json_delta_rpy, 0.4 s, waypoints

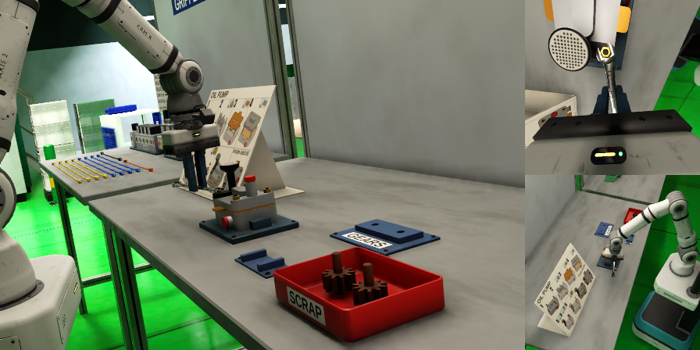R 424 286 86, -1 1 -100, -89 -47 0, 13. Camera 355 -971 301, 16 97 -17, 97 -18 -13

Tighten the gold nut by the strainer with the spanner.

{"arm": {"position": {"x": 21.1, "y": 6.7, "z": -0.4}, "rotation": {"roll": 0.1, "pitch": -0.3, "yaw": -18.0}, "grip": 0.00}}
